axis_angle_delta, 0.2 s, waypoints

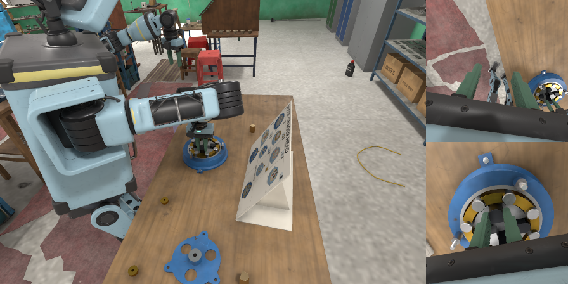R 372 -38 72, 0 1 -100, -77 63 0, 21. L 460 378 318, -1 0 -100, 38 -93 0, 50. Base. Camera 41 -794 745, 36 70 -62, 87 -50 -6

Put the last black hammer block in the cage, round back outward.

right position: 0.0 0.0 -0.5; gripper: 0.0
left position: 0.0 0.0 0.0
base: 0.0 0.0 0.0
